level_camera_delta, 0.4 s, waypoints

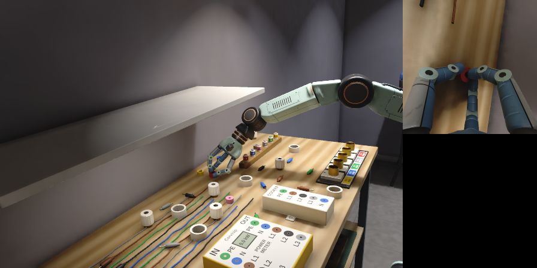R -2 487 1064, -69 70 -17, -55 -35 75, 12, tips 0 -19 146, 4 2 139, -12 14 145. Base. Camera 514, -3 30 95, 100 9 0

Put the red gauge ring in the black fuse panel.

R546470509502491494488t500512495i499499499m508483493 B500500500
